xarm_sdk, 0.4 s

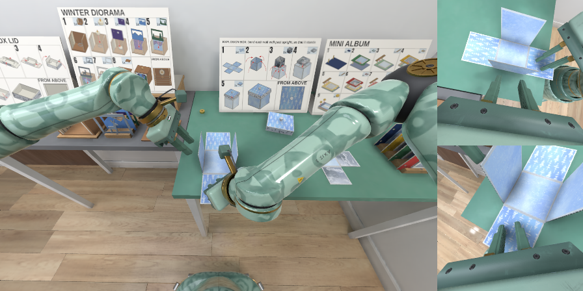R 391 9 857, 46 36 -81, 61 -79 0, 21. L 487 92 926, 0 -50 -86, -100 1 0, 36. Base. Head 0 49. Camera 191 0 1262, 66 0 -75, 0 -100 0
right.set_servo_cartesian([391.3, 8.5, 856.5, -179.7, -35.8, 37.7])
right.set_gripper_position(160)
left.set_servo_cartesian([487.3, 92.2, 926.3, -179.8, -30.2, -90.4])
left.set_gripper_position(277)
base.move(0.0, 0.0, 0.0)
head.move(-0.1, 48.6)

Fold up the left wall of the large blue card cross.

right.set_servo_cartesian([391.0, 7.0, 849.3, -179.6, -34.7, 37.5])
left.set_servo_cartesian([488.8, 93.0, 926.4, -179.9, -30.6, -90.4])
left.set_gripper_position(423)
base.move(0.1, 0.0, 0.0)
head.move(-0.3, 48.6)
